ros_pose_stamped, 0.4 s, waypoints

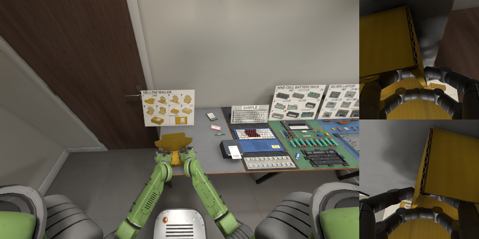R 496 -48 40, 73 8 -68, -27 94 -18, 4, tips 16 -12 131, 18 8 129, -18 5 130, -18 -5 130. L 477 104 44, 72 10 -68, 3 98 18, 4, tips 19 12 130, 18 -7 130, -18 -5 130, -18 7 130. Base. Camera 106 -1 814, 66 -1 -75, -1 -100 0
right_pose: {position: {x: 0.4961, y: -0.0476, z: 0.0404}, orientation: {x: -0.164, y: 0.903, z: -0.030, w: 0.397}}
right_gripper: {position: 0.0037}
right_thumb: {thumb_x: 0.0164, thumb_y: -0.0119, thumb_z: 0.1315}
right_index: {index_x: 0.0184, index_y: 0.0078, index_z: 0.1290}
right_middle: {middle_x: -0.0184, middle_y: 0.0047, middle_z: 0.1303}
right_ring: {ring_x: -0.0184, ring_y: -0.0049, ring_z: 0.1298}
left_pose: {position: {x: 0.4770, y: 0.1039, z: 0.0442}, orientation: {x: 0.053, y: 0.916, z: 0.079, w: 0.391}}
left_gripper: {position: 0.0035}
left_thumb: {thumb_x: 0.0185, thumb_y: 0.0124, thumb_z: 0.1301}
left_index: {index_x: 0.0184, index_y: -0.0071, index_z: 0.1300}
left_middle: {middle_x: -0.0184, middle_y: -0.0047, middle_z: 0.1298}
left_ring: {ring_x: -0.0184, ring_y: 0.0069, ring_z: 0.1296}
base: {forward: 0.0000, left: 0.0000, turn_left: 0.000}

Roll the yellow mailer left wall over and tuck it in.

right_pose: {position: {x: 0.4945, y: -0.0492, z: 0.0332}, orientation: {x: -0.164, y: 0.905, z: -0.031, w: 0.390}}
right_gripper: {position: 0.0000}
right_thumb: {thumb_x: 0.0194, thumb_y: 0.0111, thumb_z: 0.1067}
right_index: {index_x: 0.0064, index_y: -0.0142, index_z: 0.1140}
right_middle: {middle_x: -0.0184, middle_y: -0.0258, middle_z: 0.1048}
right_ring: {ring_x: -0.0184, ring_y: 0.0223, ring_z: 0.1060}
left_pose: {position: {x: 0.4763, y: 0.1047, z: 0.0346}, orientation: {x: 0.057, y: 0.918, z: 0.077, w: 0.385}}
left_gripper: {position: 0.0000}
left_thumb: {thumb_x: 0.0186, thumb_y: -0.0036, thumb_z: 0.1190}
left_index: {index_x: 0.0184, index_y: 0.0160, index_z: 0.1137}
left_middle: {middle_x: -0.0184, middle_y: 0.0169, middle_z: 0.1136}
left_ring: {ring_x: -0.0184, ring_y: -0.0143, ring_z: 0.1141}
base: {forward: -0.0001, left: 0.0001, turn_left: 0.000}
